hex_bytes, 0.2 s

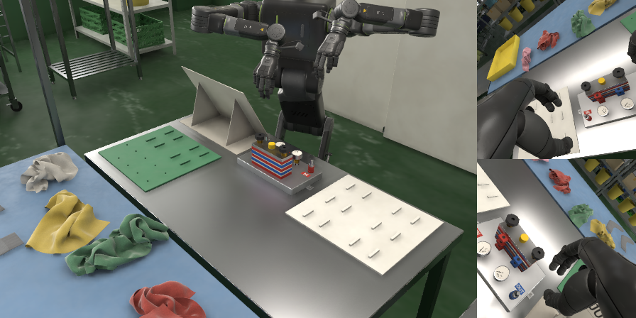R 101 695 1607, 0 100 0, -47 0 -89, 29, tips 15 25 124, 24 69 125, 6 70 125, -10 40 66, -21 39 60. L 293 585 1528, 0 100 0, 58 0 82, 49, tips 15 -15 124, 24 -79 125, 6 -79 125, -10 -40 66, -22 -39 59. Base. Camera 968, -1 52 85, 100 2 0

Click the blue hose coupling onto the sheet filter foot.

done
